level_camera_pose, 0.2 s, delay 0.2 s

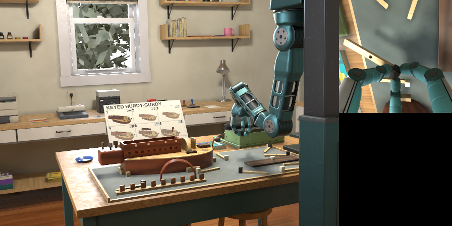R 336 368 1825, 7 97 22, -29 23 -93, 17, tips 0 -16 152, 15 9 152, -14 8 152. Base. Camera 503, 0 14 99, 100 3 0
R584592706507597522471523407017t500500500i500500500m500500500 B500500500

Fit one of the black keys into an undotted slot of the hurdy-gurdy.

R573581697505598521478521405002t500505498i493496497m507496496
